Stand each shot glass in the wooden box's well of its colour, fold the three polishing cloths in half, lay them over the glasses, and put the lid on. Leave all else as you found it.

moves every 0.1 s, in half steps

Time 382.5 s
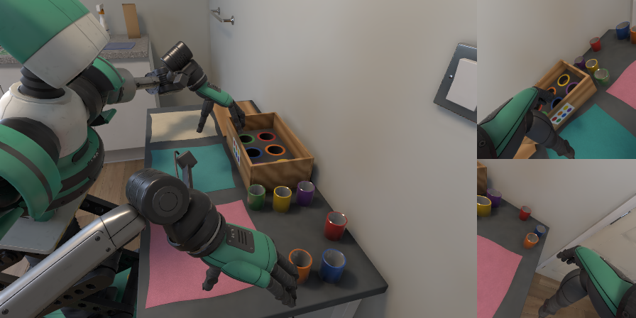C534 R501599311500600500600500504096t515488623i521606624m504606625r487607622l472604602e413573257 L486596427499600500400499496096t515512623i521394624m504394625r488393622l472396602e436585499

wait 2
Li501500500r500511501l500502501
Li502500500m501500500r500542494l502524507
Li502500500m502500500r502564467l506554496
Lr503552448l507562468
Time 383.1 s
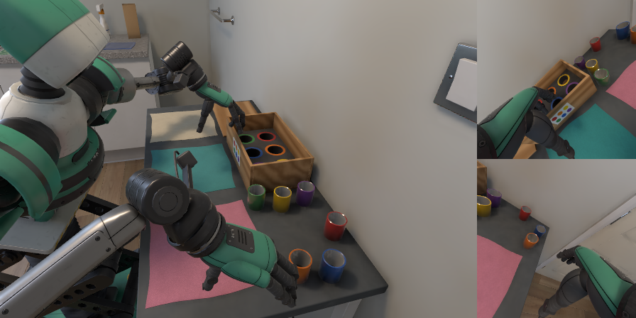C534 R501599311500600500600500504096t515488623i521606624m504606625r487607622l472604602e413573257 L486596427499600500400499496096t515512623i523395624m505394625r488436614l474422609e436585499

Lr502524453l504538454
Li501500500l501512465
Ll500499484
Li500502501r500500497l501500495
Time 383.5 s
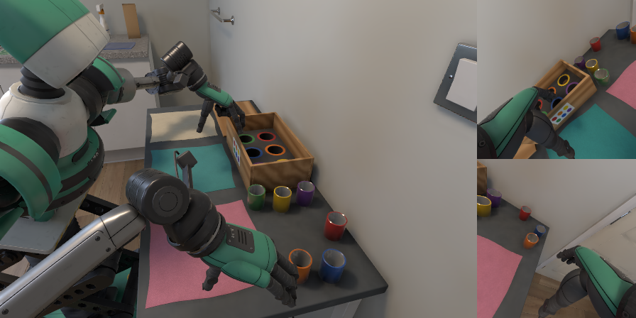C534 R501599311500600500600500504096t515488623i521606624m504606625r487607622l472604602e413573257 L486596427499600500400499496096t515512623i524395624m506394625r490460568l478461563e436585499

L502498498500502500500t500494501i500509501m500506500l501500496
L504498494500504500500t500489501i500515501m500512500
L511498489502508498500t500489501m500512500
L517496481504512498500t500487500i500509499m500512500
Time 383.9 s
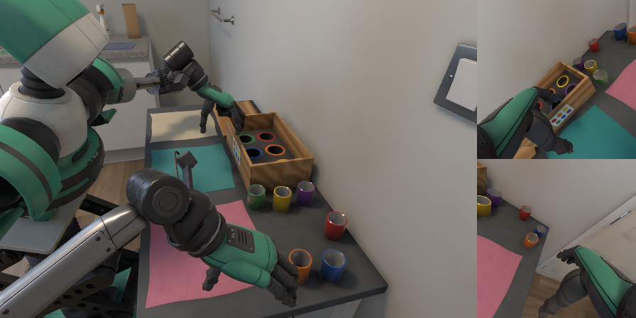C534 R501599311500600500600500504096t515488623i521606624m504606625r487607622l472604602e413573257 L487596426500600500400500499081t515502624i524409626m506404625r490460566l479461560e438585498

L523494473504518498500t500494500i500504500m500505500
L530494466506524496500t500494500i500503500m500505500
L536494462506528494500t500497500i500502500m500501500
L538492458506528496500t500491500i500505500m500504500r500499499l500500499
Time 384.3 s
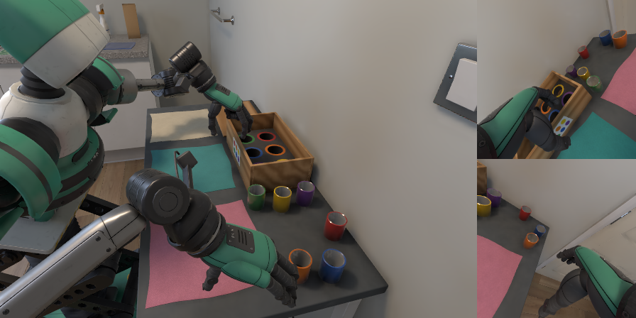C534 R501599311500600500600500504096t515488623i521606624m504606625r487607622l472604602e413573257 L493595419502600505401501516067t515495624i524413625m506411625r490460566l479461560e444586493

L538492458506528496500t500498500i500501500m500501500r500499500l501500500
L536492458506530494500i500499500m500502500
L536492460506530494500t500503500r500500501
L536492460506528494500
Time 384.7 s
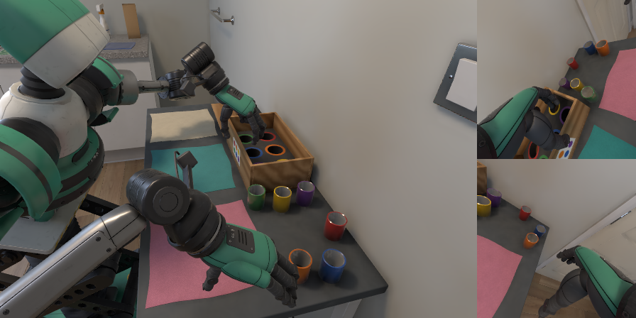C534 R501599311500600500600500504096t515488623i521606624m504606625r487607622l472604602e413573257 L502593410506599509407503536064t515492624i524414625m506413625r490460566l479461560e450585486

L536492458506528496500
L538492458506528496500
L538492460506530494500
L536494460506530494500
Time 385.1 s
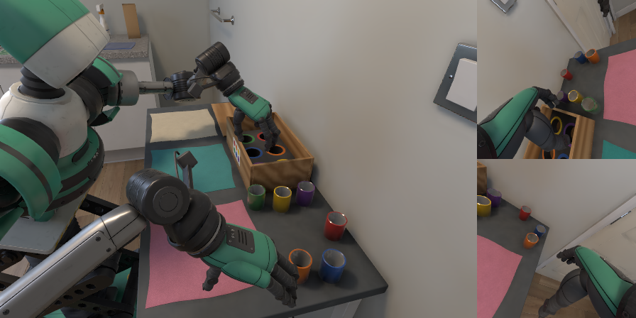C534 R501599311500600500600500504096t515488623i521606624m504606625r487607622l472604602e413573257 L510592402511599512417503555064t515493624i524414625m506413625r490460566l479461560e456584479

L536492460506528496500
L536492458506528496500
L538496458506530494500
L540498458504528494500
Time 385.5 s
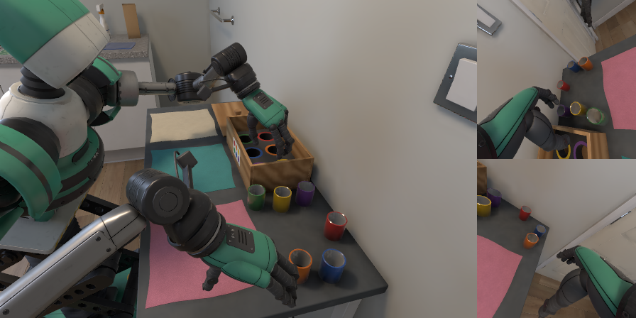C534 R501599311500600500600500504096t515488623i521606624m504606625r487607622l472604602e413573257 L518590393516598514430501572064t515493624i524414625m506413625r490460566l479461560e461582471

L540504460504528494500
L542508458504528494500
L544514458504526494500
L546518456504526494500
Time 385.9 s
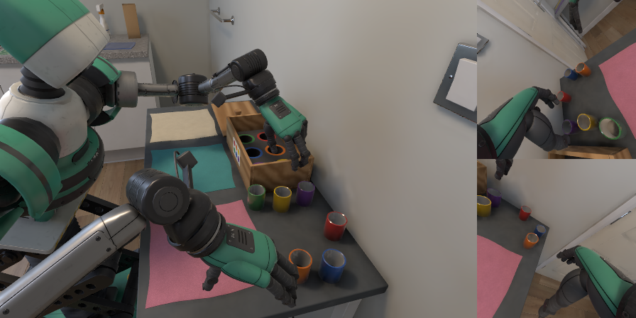C534 R501599311500600500600500504096t515488623i521606624m504606625r487607622l472604602e413573257 L527592384522597513446501584064t515493624i524414625m506413625r490460566l479461560e465581462

L546522456502526494500
L548528456502526494500
L550532457502524494500
L552536457502524494500
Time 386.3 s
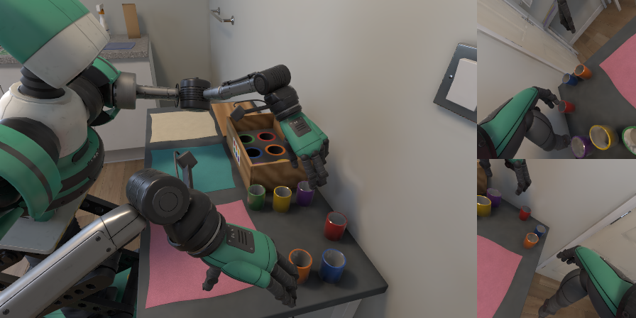C534 R501599311500600500600500504096t515488623i521606624m504606625r487607622l472604602e413573257 L538598375528595511463500593064t515493624i524414625m506413625r490460566l479461560e467581452

L552536457502524492500
L550536459500524492500
L544532462500522494500
L538528470500518496500e501480444
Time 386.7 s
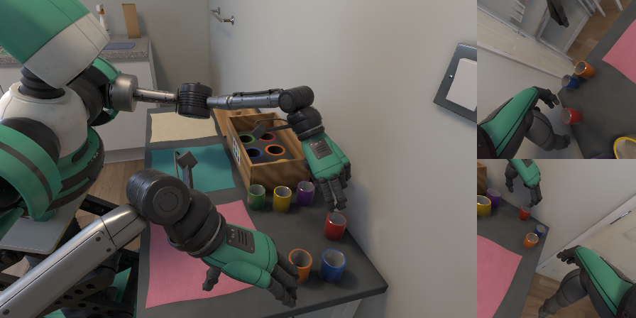C534 R501599311500600500600500504096t515488623i521606624m504606625r487607622l472604602e413573257 L549605366533594507479500598064t515493624i524414625m506413625r490460566l479461560e469580438

L527520477500512496500e500478460
L517512487500508496500e499484474
L506506492e501492486
hold
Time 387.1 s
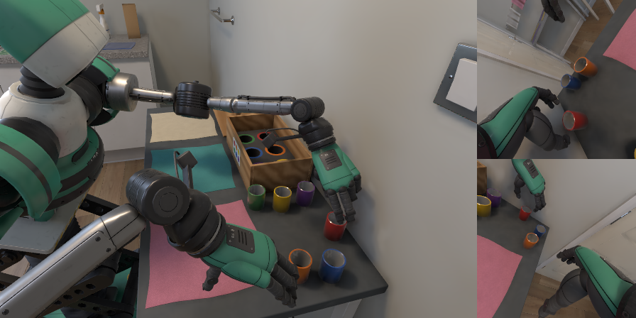C534 R501599311500600500600500504096t515488623i521606624m504606625r487607622l472604602e413573257 L553608362535593505486500599064t515493624i524414625m506413625r490460566l479461560e468576432

hold
hold
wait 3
L500498502
hold
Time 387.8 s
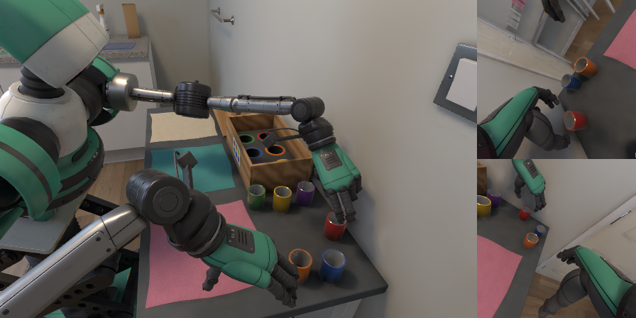C534 R501599311500600500600500504096t515488623i521606624m504606625r487607622l472604602e413573257 L553608362536593505486500599064t515493624i524414625m506413625r490460566l479461560e468576432

L500498500
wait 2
L500502500
L502506500
L506516500e500496496
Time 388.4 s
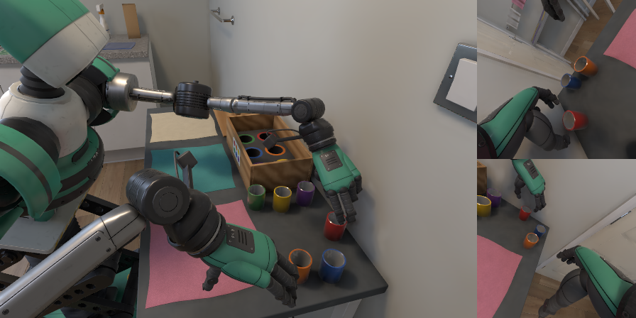C534 R501599311500600500600500504096t515488623i521606624m504606625r487607622l472604602e413573257 L554609362536593505486500599064t515493624i524414625m506413625r490460566l479461560e468576431

L508522500e500496494
L508530500500502500500e500498492
L506536498e498502492
L504532500e500504496
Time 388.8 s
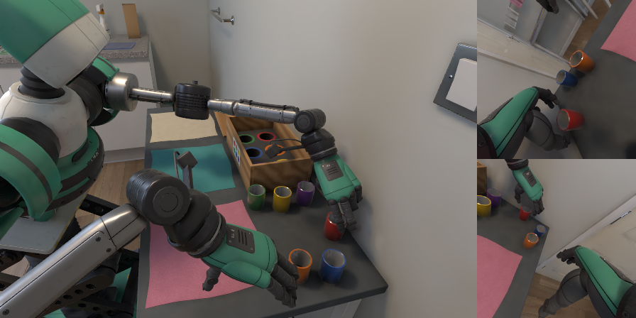C534 R501599311500600500600500504096t515488623i521606624m504606625r487607622l472604602e413573257 L555615362535593505486500599064t515493624i524414625m506413625r490460566l479461560e468576430

L502526500e500506500
L500520502e500504502
L500512500e500502502
L500504500
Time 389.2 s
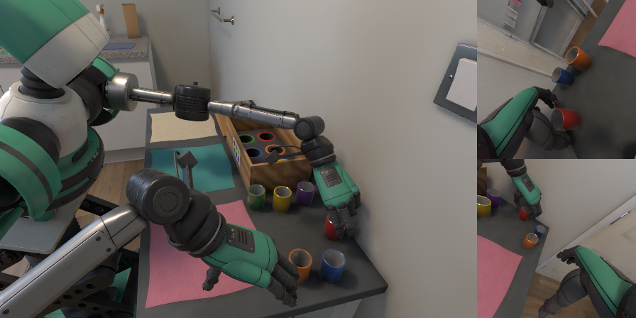C534 R501599311500600500600500504096t515488623i521606624m504606625r487607622l472604602e413573257 L556619362536593505486500599064t515493624i524414625m506413625r490460566l479461560e468576430

L498502500
hold
hold
Lt500497500i500503500m501503500
Lt500495500i500505500m501505500
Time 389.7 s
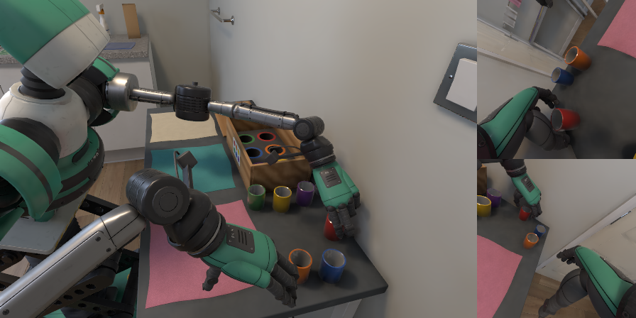C534 R501599311500600500600500504096t515488623i521606624m504606625r487607622l472604602e413573257 L555620362536593505486500599062t515492624i524415625m506415625r490460566l479461560e468577430

Lt500495500i500505500m500505500
Lt500495500i500505500m500505500
Lt500496500i500505500m500505500
Lt500496500i500505500m500505500
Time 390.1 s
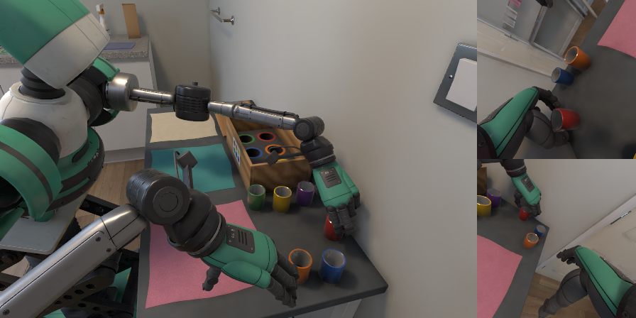C534 R501599311500600500600500504096t515488623i521606624m504606625r487607622l472604602e413573257 L555620362535593505486500599050t515486624i524422625m506421625r490460566l479461560e468577430

Lt500496500i500505500m500505500
Lt500496500i500505500m500505500
Lt500496500i500505500m500505500
Lt500496500i500505500m500505500
Lt500497500i500501500m500501500
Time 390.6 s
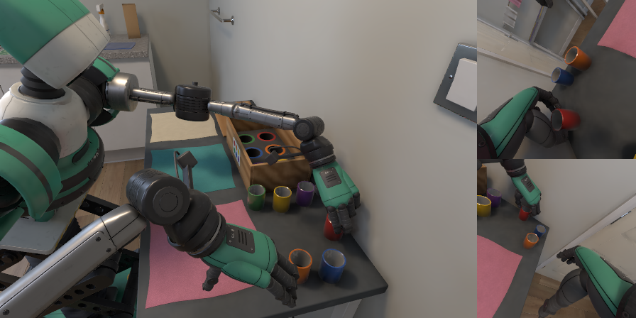C534 R501599311500600500600500504096t515488623i521606624m504606625r487607622l472604602e413573257 L555620362535593505486500599041t515483625i524427626m506427626r490460566l479461560e468577430

Lt500490498i500503499m500504498r500500498l500500498
Lt501483497i499506499m500506498r500500497l500500497
Lt501482496i499507498m500508497
Lt501482497i499509499m499510498r500500497l501500497
Lr500500497
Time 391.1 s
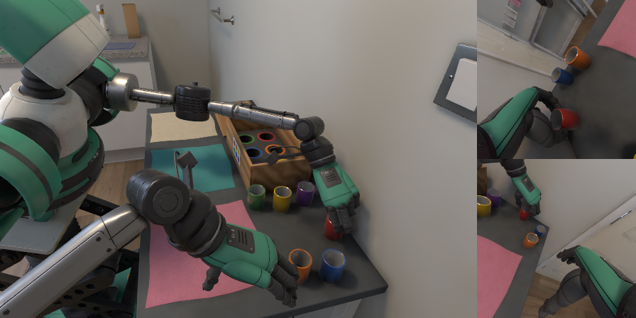C534 R501599311500600500600500504096t515488623i521606624m504606625r487607622l472604602e413573257 L555620362535593505486500599039t515481624i524427625m506426625r490460563l479461557e468577430

Ll501499498
Li499509498m500509497r500500497l500500498
hold
L500498500r500499497l500500498
L500492500
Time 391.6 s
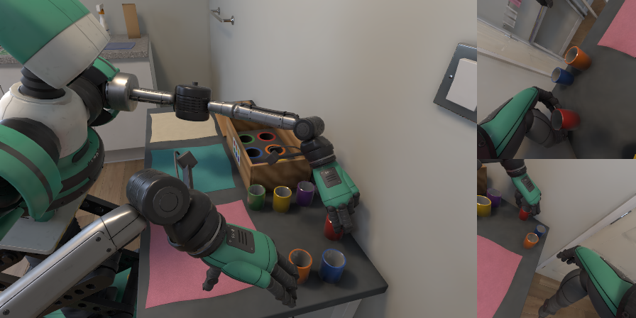C534 R501599311500600500600500504096t515488623i521606624m504606625r487607622l472604602e413573257 L555619362535593505486500599039t515482624i524428625m506427625r490460558l479460553e468577430

L500484500
L498470500r500499498l500499499
L498458502
L494448508e503472516
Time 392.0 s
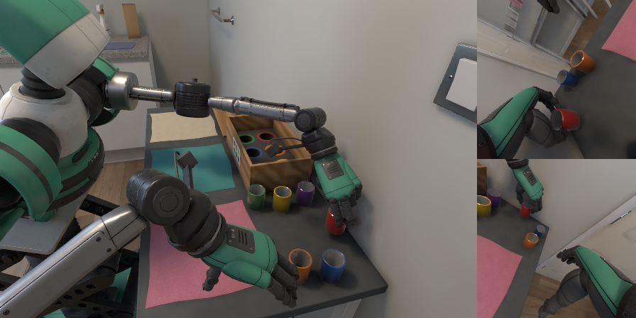C534 R501599311500600500600500504096t515488623i521606624m504606625r487607622l472604602e413573257 L555613363536593505486500599039t515482624i524428625m506427625r490459557l479459552e469574430

L489444513r499499499l500499499
L483436519
L479430523
L478430531
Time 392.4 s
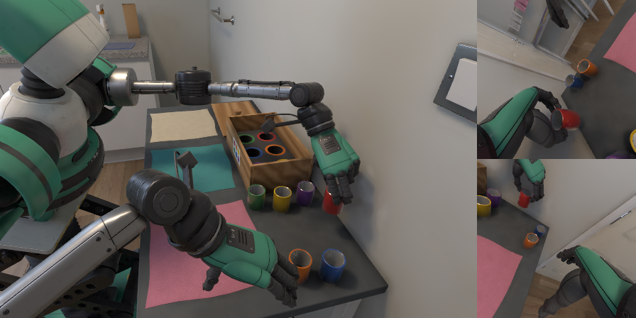C534 R501599311500600500600500504096t515488623i521606624m504606625r487607622l472604602e413573257 L552600367536593505486500599039t515482624i524428625m506427625r490458556l478459551e469569438

L476436535
L476446543
L477456551
L479472563e491490566
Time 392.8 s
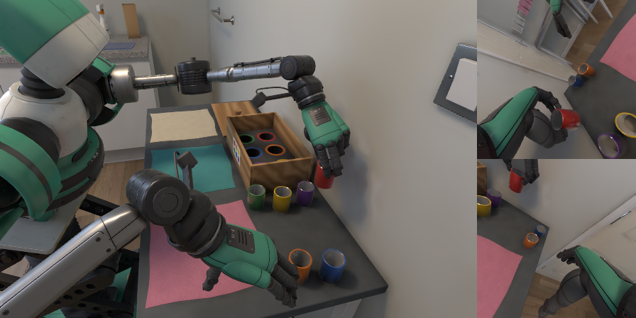C534 R501599311500600500600500504096t515488623i521606624m504606625r487607622l472604602e413573257 L547589376536593505486500599039t515482624i524428625m506427625r490458556l478459551e468566449

L478484571
L478492577
L476496577
R498498500 L476500579
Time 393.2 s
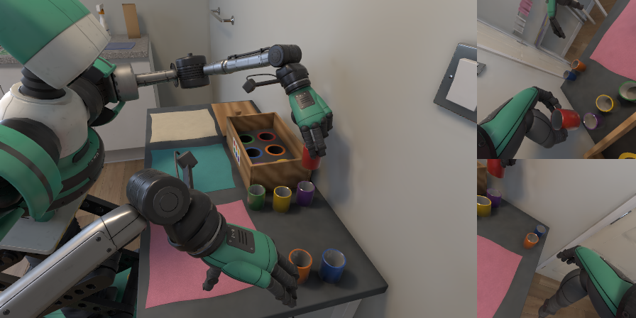C534 R501599311500600500600500504096t515488623i521606624m504606625r487607622l472604602e413573257 L542588392536593505486500599039t515482624i524428625m506427625r490458556l478459551e465566464

L478498579
L478498581e469504562
L478498579502502500500e465502560
L478498579e463504556
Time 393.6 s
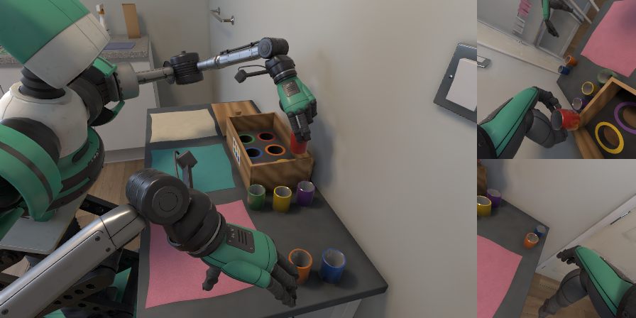C534 R501599311500600500600500504096t515488623i521606624m504606625r487607622l472604602e413573257 L537588409536593505487500599039t515482624i524428625m506427625r490458556l478459551e458568478

L476498579
L476498581
L478500581
L478498579
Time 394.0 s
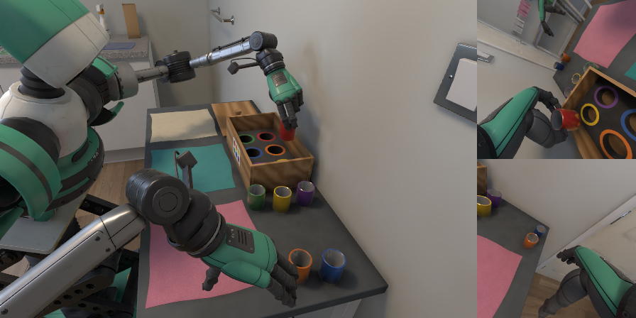C534 R501599311500600500600500504096t515488623i521606624m504606625r487607622l472604602e413573257 L533588426536593505487500599039t515482624i524428625m506427625r490458556l478459551e450570488

L476498579
L478498579
L478498579e458498536
L478498579e458496534
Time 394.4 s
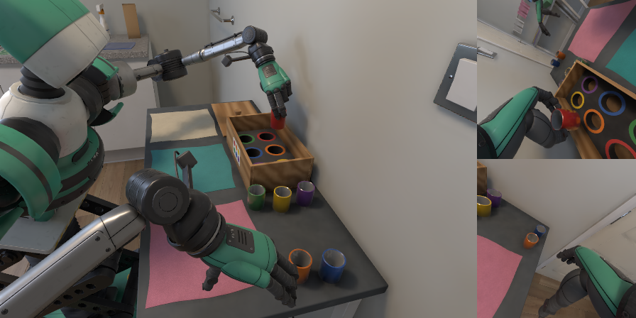C534 R501599311500600500600500504096t515488623i521606624m504606625r487607622l472604602e413573257 L528588442536593505487500599039t515482624i524428625m506427625r490458556l478459551e442571496

L476500579e460498530
L478502573e461502526
L481508565500502500500
L487516549
